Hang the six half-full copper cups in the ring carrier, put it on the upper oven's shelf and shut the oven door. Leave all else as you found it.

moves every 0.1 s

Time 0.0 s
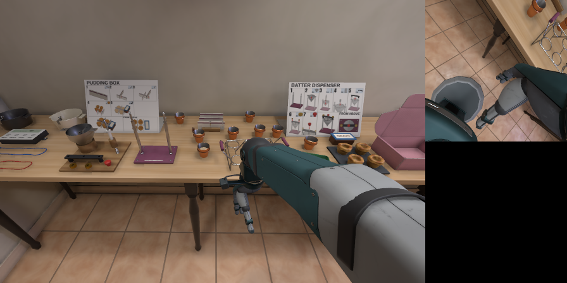C538 R524630324510582444486557581096t515488623i521606624m504606625e541539249 E490537

hold
R500499500
R500496500e500496500
R500492500e500492500
R500489500e500488500
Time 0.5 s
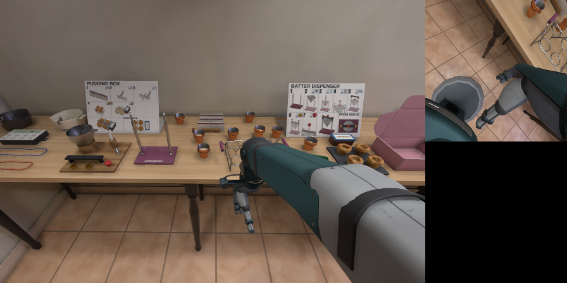C538 R524630324510582444486557581096t515488623i521606624m504606625e541539249 E490537

R500486500e500485500
R500482500e500482500
R500478500e500480499
R500475500e500480498
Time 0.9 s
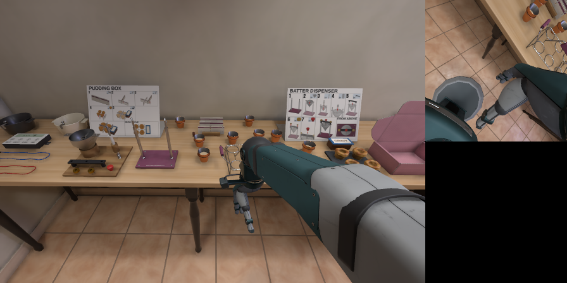C538 R524629324510582444486557581096t515488623i521606624m504606625e541539249 E490537

R500475500e500480498
R500479500e500480500
R500481500e500479501
R500479500e500479500
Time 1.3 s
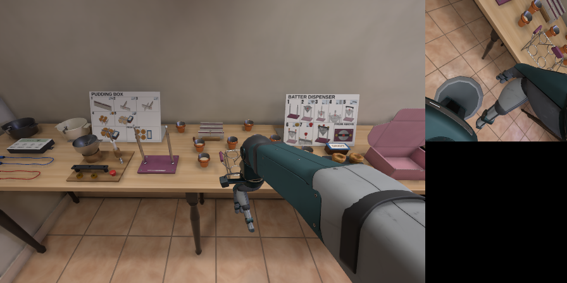C538 R524628324510582444486557581096t515488623i521606624m504606625e541539248 E490537

R500479500e500479500
R500479500e500479500
R500479500e500479500
R500480500e500479500
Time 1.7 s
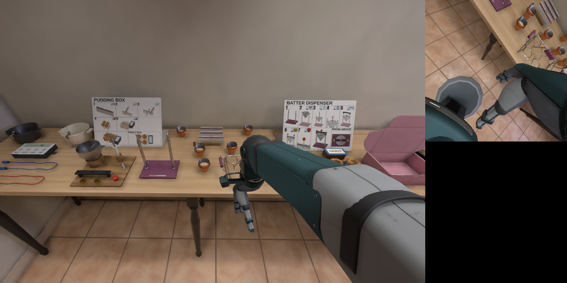C538 R524628324510582444486557581096t515488623i521606624m504606625e541539248 E490537

R500479500e500479500
R501480500e500479501
R501479500e500479500
R500479500e500479501
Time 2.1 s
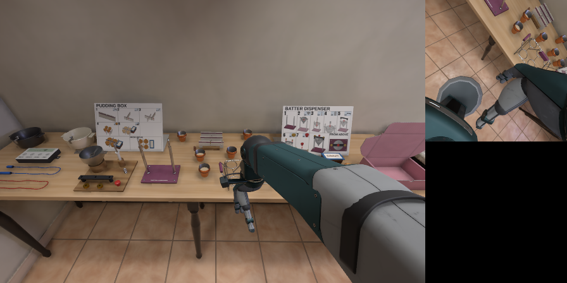C538 R524628324510582444486557581096t515488623i521606624m504606625e541539248 E490537

R500479501e500479500
R500479500e500480500
R500480500e500480500
R500481500e500480501
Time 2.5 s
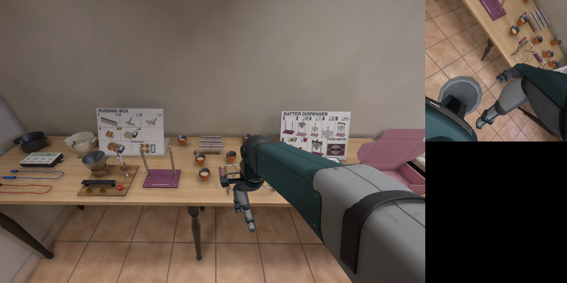C538 R524628324510582444486557581096t515488623i521606624m504606625e541539248 E490537

R500480500e500480500
R500480500e500480500
R500479500e500480500
R500481500e500480501
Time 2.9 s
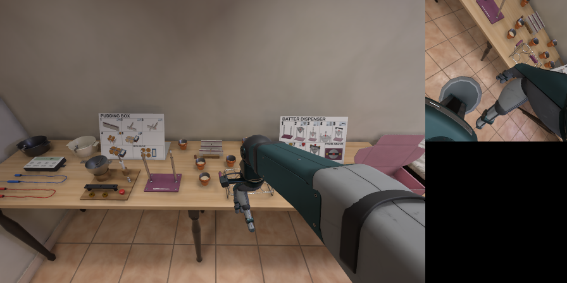C538 R524628324510582444486557581096t515488623i521606624m504606625e541539248 E490537

R500481500e500480500
R500480500e500480500
R500480500e500480500
R500479500e500480500
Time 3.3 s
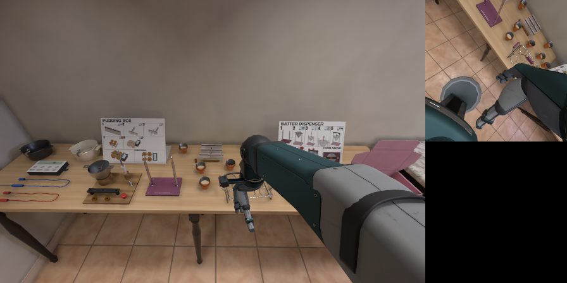C538 R524628324510582444486557581096t515488623i521606624m504606625e541539248 E490537

R500479500e500480500
R500480500e500480500
R500480500e500480500
R500481500e500480501
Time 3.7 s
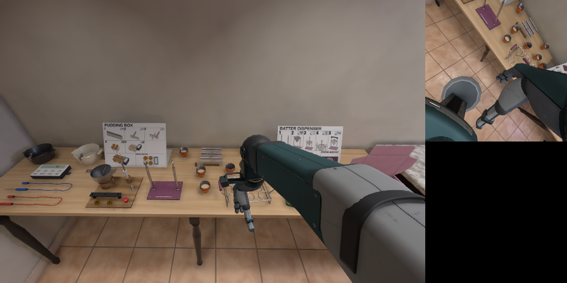C538 R524628324510582444486557581096t515488623i521606624m504606625e541539248 E490537

R500481500e500480501
R500482500e500480501
R500485500e500480502
R500489500e500483502
